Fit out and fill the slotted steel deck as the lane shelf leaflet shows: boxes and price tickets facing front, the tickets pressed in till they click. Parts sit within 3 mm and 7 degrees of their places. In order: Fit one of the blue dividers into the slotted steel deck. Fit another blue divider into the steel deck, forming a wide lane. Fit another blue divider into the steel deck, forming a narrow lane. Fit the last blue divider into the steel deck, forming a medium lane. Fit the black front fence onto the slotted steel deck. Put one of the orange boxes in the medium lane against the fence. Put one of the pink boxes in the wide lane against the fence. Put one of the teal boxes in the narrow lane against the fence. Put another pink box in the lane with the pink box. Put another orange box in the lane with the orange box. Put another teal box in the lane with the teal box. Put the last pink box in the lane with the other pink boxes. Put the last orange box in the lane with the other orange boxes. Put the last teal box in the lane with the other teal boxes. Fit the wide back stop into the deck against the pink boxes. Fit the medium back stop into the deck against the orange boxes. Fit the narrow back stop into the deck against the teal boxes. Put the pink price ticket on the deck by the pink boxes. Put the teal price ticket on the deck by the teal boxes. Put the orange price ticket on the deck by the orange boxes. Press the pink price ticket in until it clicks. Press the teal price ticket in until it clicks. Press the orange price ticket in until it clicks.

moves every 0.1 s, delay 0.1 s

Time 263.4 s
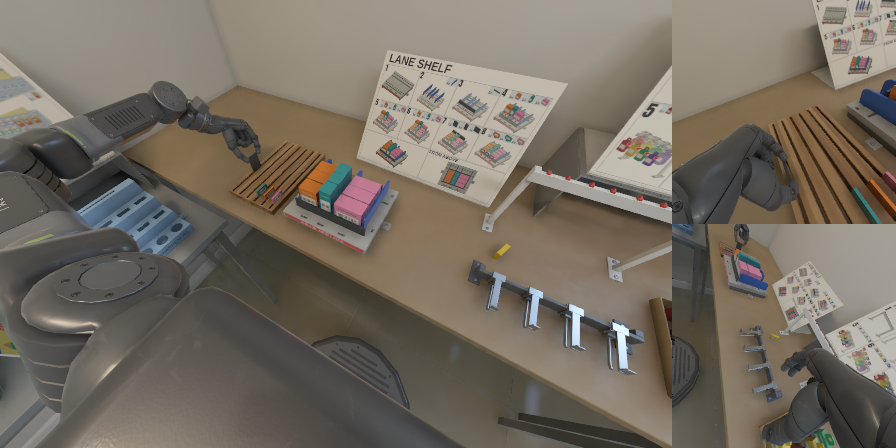C555 R622575242500600500473500596079t515500624i524594626m506594625r490540566l479539560e611552149 L434609389531593481449499414018t515477624i515430626m506457574r490460566l479461560e385555305 E529552

Lt500499500i500502500
Lt500495499i500506498m500500499r500500499l500500499
L501500500t500491498i501510497m500500497r500500497l500500497
Lt501489497i502511497
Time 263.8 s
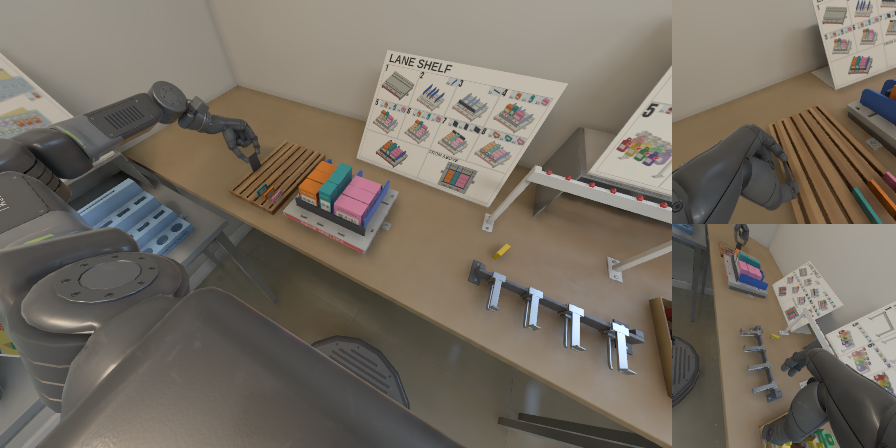C555 R622575242500600500473500596079t515500624i524594626m506594625r490540566l479539560e611552149 L434609389531593481449499414017t515476624i515432625m506457574r490460565l479461559e385555305 E529552

Lt501488497i502511497m500500497r500500497l501500497
Lm500500497r500500497l501500498
L501499501m500500497l501500498
L501495501m500500497r500500497l500500498
